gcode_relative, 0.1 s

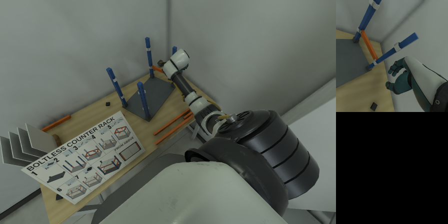R 518 -518 226, -4 -16 -99, 77 -64 7, 23, tips 15 28 125, 24 66 125, 6 66 125, -10 40 67, -21 39 60. Base. Head -38 57. Camera 46 -49 809, 42 -33 -84, -62 -78 0

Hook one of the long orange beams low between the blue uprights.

G91 G1 X-9.4 Y14.1 Z-15.6 A1.0 B0.1 C3.8 S23.1
